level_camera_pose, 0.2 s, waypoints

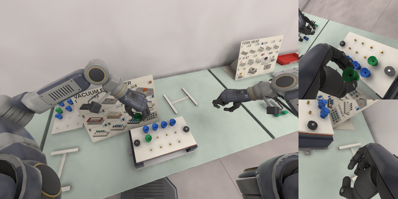R 361 481 313, 0 100 1, -91 -1 42, 7, tips 17 30 107, 18 63 108, 7 43 74, -10 40 66, -21 39 59. L -49 425 238, -1 100 0, -98 -1 19, 20, tips 15 -28 125, 24 -63 126, 7 -63 126, -10 -43 56, -22 -42 50. Base. Head 0 52. Camera 674, 0 79 61, 100 0 0
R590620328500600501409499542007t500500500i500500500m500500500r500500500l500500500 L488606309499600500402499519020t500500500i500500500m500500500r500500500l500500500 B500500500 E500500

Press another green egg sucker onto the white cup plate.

L498615305499600500404499529005t501479494i498510497m500511496r500501500 E500499
